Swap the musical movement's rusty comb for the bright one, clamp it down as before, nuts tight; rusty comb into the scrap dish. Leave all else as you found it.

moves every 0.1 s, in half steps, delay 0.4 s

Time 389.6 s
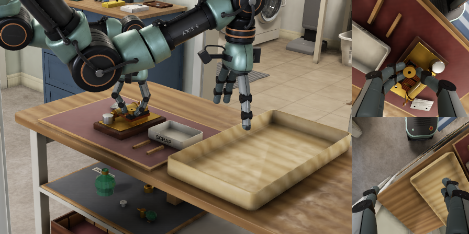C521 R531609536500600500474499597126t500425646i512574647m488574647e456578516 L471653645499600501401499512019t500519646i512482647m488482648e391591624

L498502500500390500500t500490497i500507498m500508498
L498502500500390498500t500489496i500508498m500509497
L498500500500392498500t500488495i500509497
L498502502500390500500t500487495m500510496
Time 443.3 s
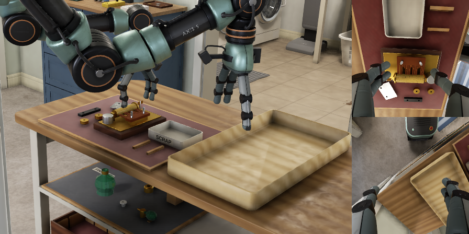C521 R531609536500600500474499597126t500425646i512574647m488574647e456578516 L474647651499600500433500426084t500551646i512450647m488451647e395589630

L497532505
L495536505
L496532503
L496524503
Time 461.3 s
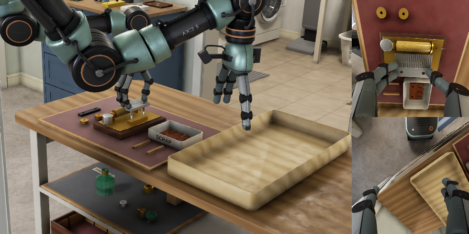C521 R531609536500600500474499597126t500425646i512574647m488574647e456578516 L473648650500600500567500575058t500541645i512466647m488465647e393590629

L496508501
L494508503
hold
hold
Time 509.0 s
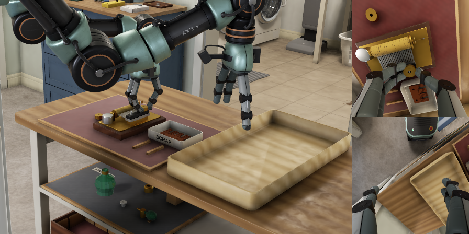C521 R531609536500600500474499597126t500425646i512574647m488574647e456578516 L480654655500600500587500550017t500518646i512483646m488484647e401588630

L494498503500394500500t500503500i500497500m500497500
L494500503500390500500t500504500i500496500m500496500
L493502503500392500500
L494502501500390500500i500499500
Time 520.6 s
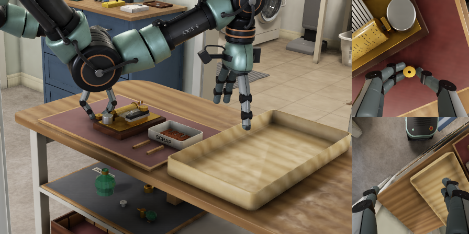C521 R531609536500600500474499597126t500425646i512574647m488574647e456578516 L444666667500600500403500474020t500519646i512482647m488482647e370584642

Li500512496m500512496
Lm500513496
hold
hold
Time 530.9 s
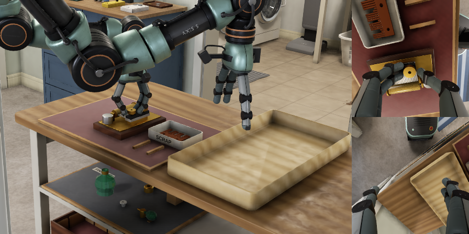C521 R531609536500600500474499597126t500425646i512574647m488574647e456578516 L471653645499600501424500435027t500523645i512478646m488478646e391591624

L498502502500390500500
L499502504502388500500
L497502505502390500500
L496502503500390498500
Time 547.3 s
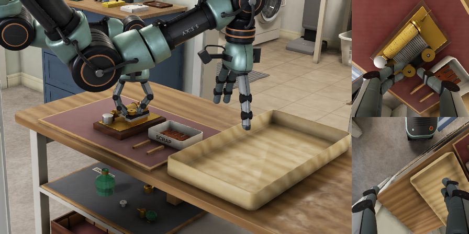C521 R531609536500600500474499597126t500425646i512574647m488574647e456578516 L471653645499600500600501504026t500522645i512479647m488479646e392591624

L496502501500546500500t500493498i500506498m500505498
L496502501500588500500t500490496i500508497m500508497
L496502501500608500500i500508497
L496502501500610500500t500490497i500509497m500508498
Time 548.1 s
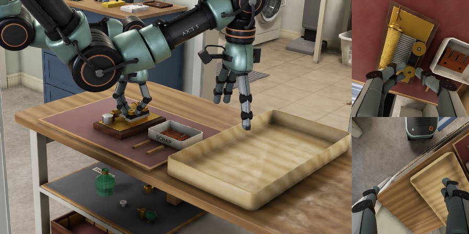C521 R531609536500600500474499597126t500425646i512574647m488574647e456578516 L471653645499600501581501441017t500517644i512483646m488483646e392591624

L494502501498612500500
L494502503498610500500
L494502503498610500500
L494502503500610498500
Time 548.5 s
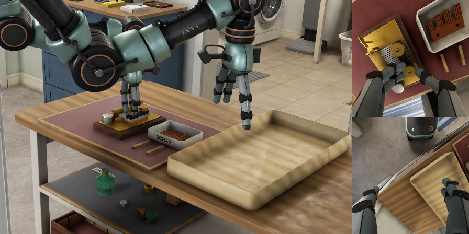C521 R531609536500600500474499597126t500425646i512574647m488574647e456578516 L471653645499600501511501401017t500517645i512483646m488484647e391591623

L496502503500610498500
L496502503500608500500
L496502503500612500500
L496502503500612500500
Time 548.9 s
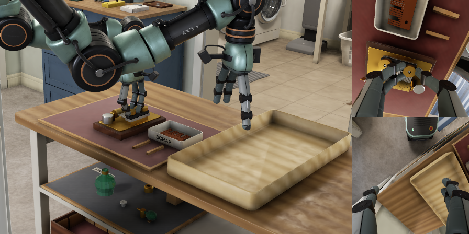C521 R531609536500600500474499597126t500425646i512574647m488574647e456578516 L470653645499600500443500418017t500517645i512483646m488484646e391591624

L496502503500612500500
L496502503500610500500
L496502503500610500500
L496502503500610502500
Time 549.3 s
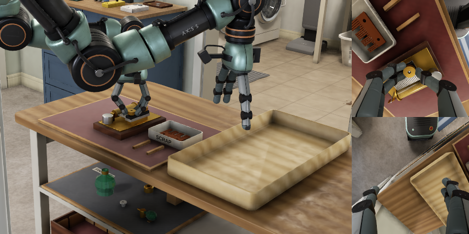C521 R531609536500600500474499597126t500425646i512574647m488574647e456578516 L470654645500600500400500497017t500517645i512483646m488484646e390591624

L496502503500608502500
L498502502498612500500
L498502502498610500500
L496502503500610500500
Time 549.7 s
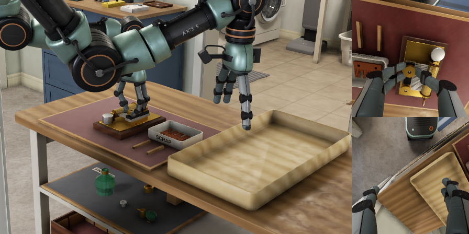C521 R531609536500600500474499597126t500425646i512574647m488574647e456578516 L471654645500600500424500565017t500518645i512483646m488484646e390591624

L498502502500610500500
L498502502500608500500
L498502502500610500500
L498502500500602500500
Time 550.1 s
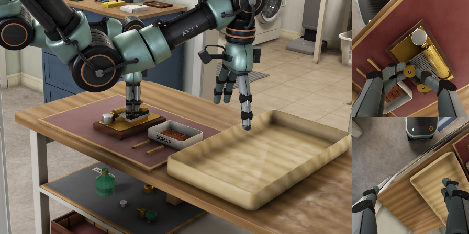C521 R531609536500600500474499597126t500425646i512574647m488574647e456578516 L471654646499600500496500600017t500518645i512483646m488484646e391591625

L496500503500564498500
L496500503
L496502503
L496502503500500500500
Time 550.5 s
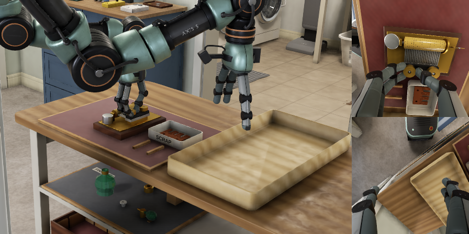C521 R531609536500600500474499597126t500425646i512574647m488574647e456578516 L471654645499600500572500570017t500518645i512483646m488484646e392591624

hold
Lt500493497i500506498m500505498
L496498503t500497499i500502499m500502499
L496496503500490500500t500501500i500499500m500499500
L496498503500452500500t500502500i500498500m500498500
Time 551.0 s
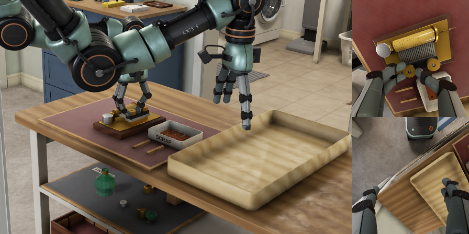C521 R531609536500600500474499597126t500425646i512574647m488574647e456578516 L471654645500600500589500547017t500518645i512483646m488484646e391591624

L494498503500414500500t500503500i500497500m500497500
L494500503500398500500
L494502503500392500500i500498500
L494502503500392500500t500501500m500498500
L494502503500390500500t500501500i500499500m500498500
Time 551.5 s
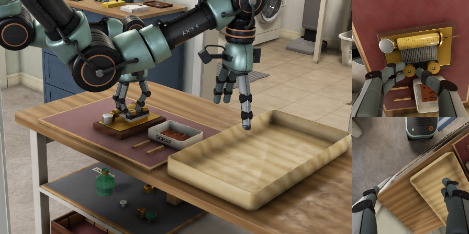C521 R531609536500600500474499597126t500425646i512574647m488574647e456578516 L471653645500600500574500567021t500520645i512481647m488482646e392591624

L494502503500390500500t500501500i500499500
L494502501500390500500
L494502501502390500500t500501500
L494502501502390498500
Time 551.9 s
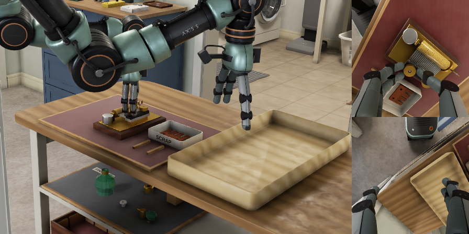C521 R531609536500600500474499597126t500425646i512574647m488574647e456578516 L471653645499600500493500600026t500522645i512479647m488479646e391591625

L494502501500390498500
L496502501500390500500
L496502501500390500500
L496502501500390500500
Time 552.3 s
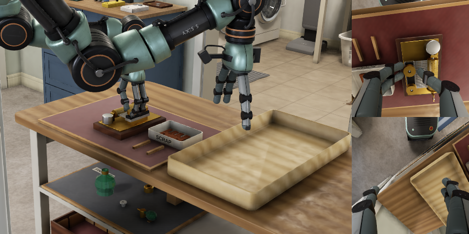C521 R531609536500600500474499597126t500425646i512574647m488574647e456578516 L470653645500600501422499563028t500523645i512478647m488479646e391591624

L496502501500390500500
L498502500500392498500
L498502500502392498500
L496502501500390500500
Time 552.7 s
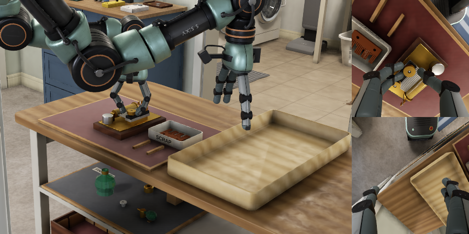C521 R531609536500600500474499597126t500425646i512574647m488574647e456578516 L470653645499600500400499495028t500523645i512478647m488478646e391591624

L498502500500390500500
L498502502500388500500
L498502502500390500500
L498500502500398500500
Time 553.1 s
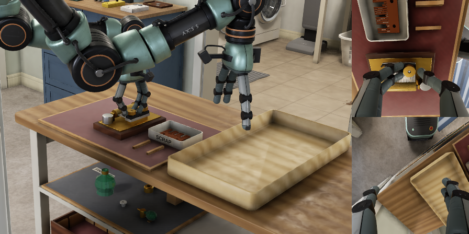C521 R531609536500600500474499597126t500425646i512574647m488574647e456578516 L471653645500600501435500424028t500523645i512478647m488478646e391591624

L496500503502438498500
L496502503502478498500
L496502503500496500500
hold
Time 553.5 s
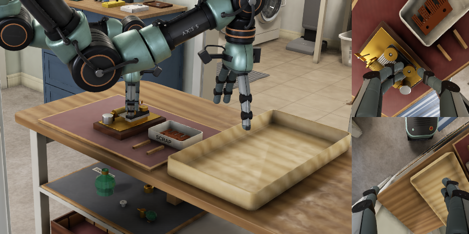C521 R531609536500600500474499597126t500425646i512574647m488574647e456578516 L471653644499600500511500401028t500523645i512478647m488478646e391591624

Lt500496500i500504500m500504500
L496504503i500505500m500505500
Lt500496500i500505500
L496504503500502500500t500496500i500505500m500505500
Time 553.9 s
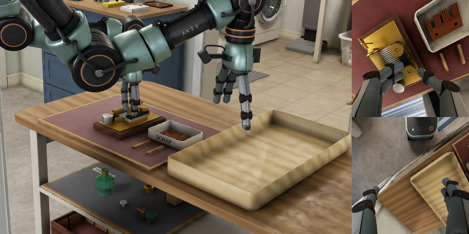C521 R531609536500600500474499597126t500425646i512574647m488574647e456578516 L471653645500600500530501405028t500523645i512478647m488478646e391591624

Lt500496500i500501500m500499500
Lt500498499i500502499m500502499
L496502501500508500500t500494498i500505498m500505498
L494502503500546500500t500491496i500509497m500509497
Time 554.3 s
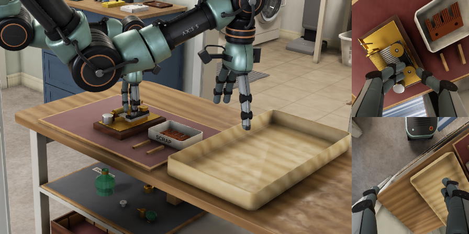C521 R531609536500600500474499597126t500425646i512574647m488574647e456578516 L471653645500600501529501404021t500519645i512482647m488482647e391591624

L494502501498586498500
L494502501498604500500t500490496i500509497m500509497
L494502503500610500500
L494502503500610500500
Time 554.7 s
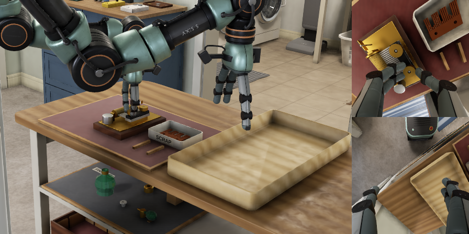C521 R531609536500600500474499597126t500425646i512574647m488574647e456578516 L471653645499600501521501402019t500518645i512483647m488482646e392591624

L494502503500610500500
L494502503500608500500
L495502505498608500500
L495502505498610500500
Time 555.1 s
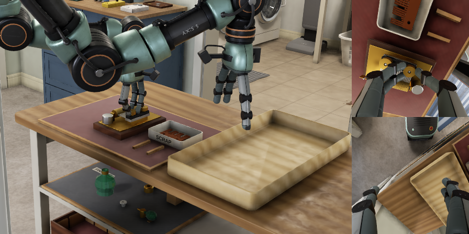C521 R531609536500600500474499597126t500425646i512574647m488574647e456578516 L471653645500600500447500415017t500517645i512484646m488483646e391591624

L495502505500608500500
L497502505500610500500
L497502505500610500500
L497502505500610500500
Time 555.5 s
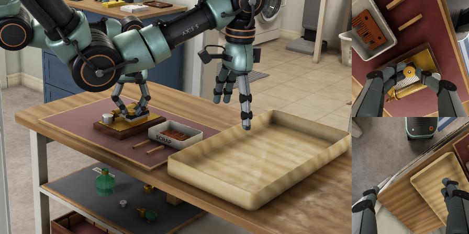C521 R531609536500600500474499597126t500425646i512574647m488574647e456578516 L470653645500600500402500481017t500518645i512484646m488483646e391591624

L497502505500610500500
L499502504500606500500
L498502502500606500500
L498502502500608500500
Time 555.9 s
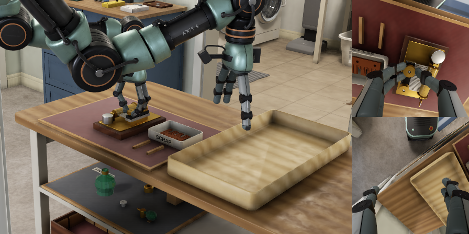C521 R531609536500600500474499597126t500425646i512574647m488574647e456578516 L470653645500600500419500559017t500518645i512484646m488483646e391591624

L498502502500608500500
L498502502500610500500
L498502502500610500500
L498502500500606500500
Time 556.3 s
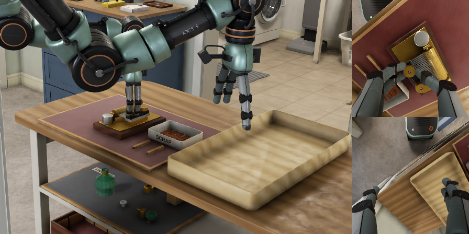C521 R531609536500600500474499597126t500425646i512574647m488574647e456578516 L471653646500600500487500599017t500518645i512484646m488483646e391591625

L498502500500600500500
L496502503500566500500m500506498
hold
hold
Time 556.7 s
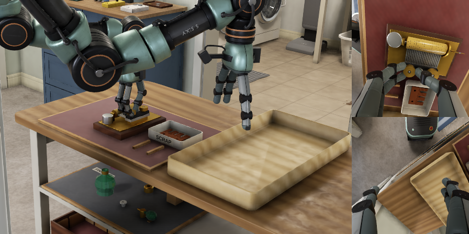C521 R531609536500600500474499597126t500425646i512574647m488574647e456578516 L471653645500600500571500570017t500518645i512483646m488484646e391591624

hold
L495500505t500495498i500505498m500503499
L495498505500494500500t500501500i500501500m500501500
L495498505500464500500t500502500i500498500m500499500
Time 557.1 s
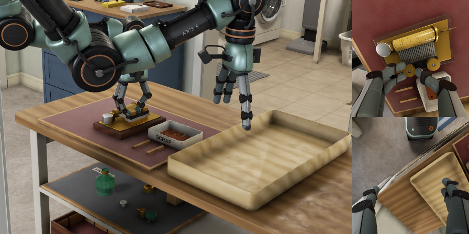C521 R531609536500600500474499597126t500425646i512574647m488574647e456578516 L471653645500600500588500547017t500518645i512483647m488485646e392591624

L495498505500432500500t500502500i500497500m500497500
L495500505500418500500t500503500i500497500m500497500
L494502503500414500500t500502500
L496502503500414500500t500501500m500499499
L496502503500414500500i500499500
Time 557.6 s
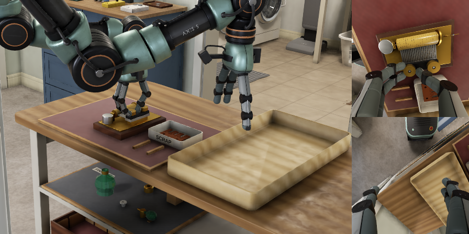C521 R531609536500600500474499597126t500425646i512574647m488574647e456578516 L471653645500600500578500562020t500520645i512481647m488483646e392591624

L496502501500412498500
L494502501500420498500
L494502503500450500500t500501500m500499501
Lm500498501
